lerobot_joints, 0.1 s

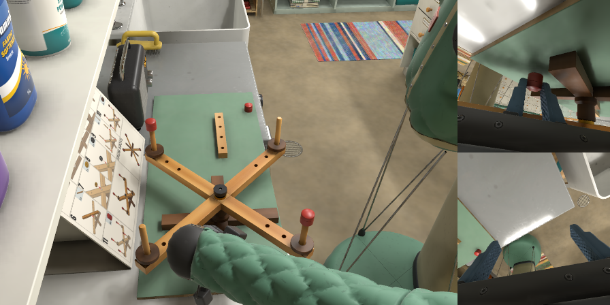R joints 109 59 -106 109 -80 88 -131, 733 -331 271, 0 0 -100, 0 -100 0, 110. L joints 99 89 -122 113 126 -76 73, 483 492 43, -32 -62 -71, 89 -45 0, 23. Torso joints 703. Camera 399 1017 769, 17 -73 -66, -97 -24 1
{"right_j1.pos": 109.4, "right_j2.pos": 58.5, "right_j3.pos": -105.7, "right_j4.pos": 109.0, "right_j5.pos": -80.5, "right_j6.pos": 87.5, "right_j7.pos": -131.0, "right_grip.pos": 100, "left_j1.pos": 98.6, "left_j2.pos": 89.5, "left_j3.pos": -122.4, "left_j4.pos": 112.8, "left_j5.pos": 126.3, "left_j6.pos": -75.5, "left_j7.pos": 73.1, "left_grip.pos": 21, "t1.pos": 703.5}

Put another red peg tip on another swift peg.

{"right_j1.pos": 109.4, "right_j2.pos": 58.6, "right_j3.pos": -105.7, "right_j4.pos": 109.1, "right_j5.pos": -80.5, "right_j6.pos": 87.5, "right_j7.pos": -131.0, "right_grip.pos": 100, "left_j1.pos": 99.9, "left_j2.pos": 91.0, "left_j3.pos": -119.6, "left_j4.pos": 113.5, "left_j5.pos": 126.7, "left_j6.pos": -79.2, "left_j7.pos": 75.1, "left_grip.pos": 0, "t1.pos": 703.6}
